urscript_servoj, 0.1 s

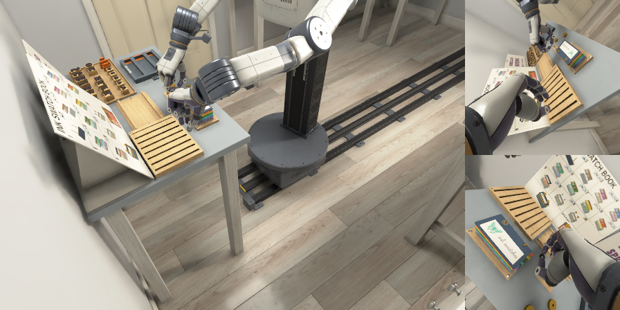R joints 49 19 -46 102 24 -93 42, 597 -65 871, 2 0 -100, 99 12 2, 3, tips 17 33 106, 19 59 108, 7 44 66, -10 42 59, -22 41 53. L joints 79 15 -38 28 86 -91 -101, 731 168 938, 27 -17 -95, 23 97 -10, 13, tips 15 -33 125, 24 -60 125, 7 -61 126, -10 -40 66, -21 -39 60. Torso joints 624. Base. Camera 1077 716 1467, -46 -51 -72, -69 72 -6
servoj([0.8479, 0.3334, -0.8042, 1.7817, 0.4130, -1.6177, 0.7369]) # right
rq_move(246) # right
set_thumb([0.017, 0.033, 0.106]) # right
set_index([0.019, 0.059, 0.108]) # right
set_middle([0.007, 0.044, 0.066]) # right
set_ring([-0.010, 0.042, 0.059]) # right
set_little([-0.022, 0.041, 0.053]) # right
servoj([1.3722, 0.2623, -0.6622, 0.4831, 1.5044, -1.5814, -1.7711]) # left
rq_move(220) # left
set_thumb([0.015, -0.033, 0.125]) # left
set_index([0.024, -0.060, 0.125]) # left
set_middle([0.007, -0.061, 0.126]) # left
set_ring([-0.010, -0.040, 0.066]) # left
set_little([-0.021, -0.039, 0.060]) # left
set_torso([0.624])
set_base([0.000, 0.000, 0.0000])

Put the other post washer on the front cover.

servoj([0.8692, 0.2754, -0.8276, 1.7328, 0.3869, -1.6206, 0.7511]) # right
rq_move(255) # right
set_thumb([0.017, 0.035, 0.105]) # right
set_index([0.019, 0.055, 0.106]) # right
set_little([-0.021, 0.041, 0.053]) # right
servoj([1.3711, 0.2630, -0.6615, 0.4855, 1.5050, -1.5810, -1.7705]) # left
rq_move(219) # left
set_thumb([0.015, -0.032, 0.125]) # left
set_base([0.000, 0.000, 0.0001])
